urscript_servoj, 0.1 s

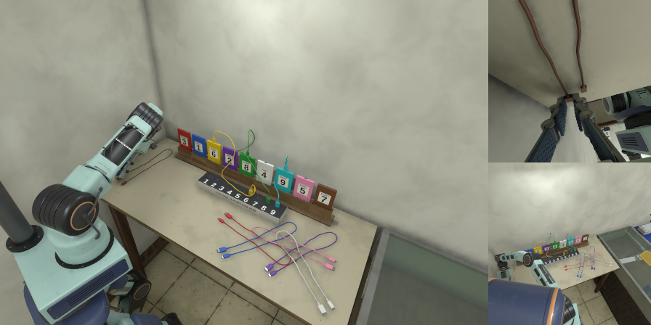R joints -23 77 42 60 -11 92 45, 303 394 35, -73 -13 -67, 17 -99 0, 15. Torso joints 347. Base. Camera -19 -635 865, 57 53 -62, 70 -72 3
servoj([-0.3941, 1.3358, 0.7295, 1.0402, -0.1983, 1.6011, 0.7795])
rq_move(228)
set_torso([0.347])
set_base([0.000, 0.000, 0.0000])

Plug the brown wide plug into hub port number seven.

servoj([-0.3677, 1.2397, 0.7399, 1.1143, -0.1802, 1.6012, 0.8019])
rq_move(255)
